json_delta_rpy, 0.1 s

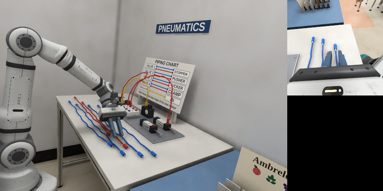R 288 -305 885, -40 -62 -68, -84 54 0, 20. Base. Camera -343 -658 1240, 90 37 -24, 40 -91 11

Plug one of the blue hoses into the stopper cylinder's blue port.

{"arm": {"position": {"x": -0.3, "y": 0.4, "z": -0.6}, "rotation": {"roll": -0.2, "pitch": -0.1, "yaw": 0.0}}}
